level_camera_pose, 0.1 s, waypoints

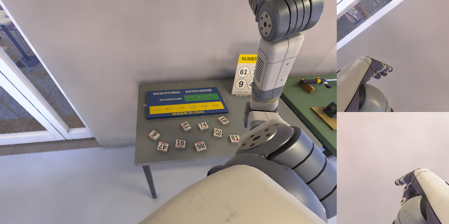R 144 36 510, -68 5 73, 66 -40 64, 72, tips 15 -12 123, 16 105 124, 6 43 74, -10 40 67, -21 39 60. L -341 118 259, 62 -11 78, 79 4 -62, 96, tips 15 12 123, 21 -106 124, 4 -106 125, -13 -107 122, -28 -104 102. Base. Head -40 48. Camera 712, 0 74 67, 100 0 0
R536509378432505573566460564072t500500500i500500500m500500500r500500500l500500500 L415530315562489578579504438096t500500500i500500500m500500500r500500500l500500500 B500500500 E500500

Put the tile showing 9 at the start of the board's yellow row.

R528525385435519573564463567071l501500500
